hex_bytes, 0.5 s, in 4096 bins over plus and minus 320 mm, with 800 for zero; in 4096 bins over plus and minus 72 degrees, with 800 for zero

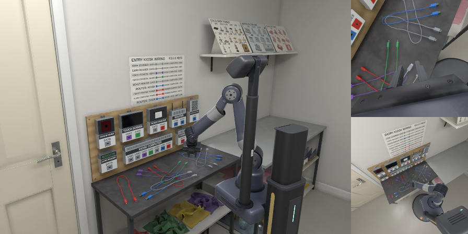R 105 680 1520, 6 84 53, 99 0 -12, 33. Base. Camera 820, 0 27 96, 100 0 0

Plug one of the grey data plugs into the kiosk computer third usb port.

71182986764A82EAB4B33800800800
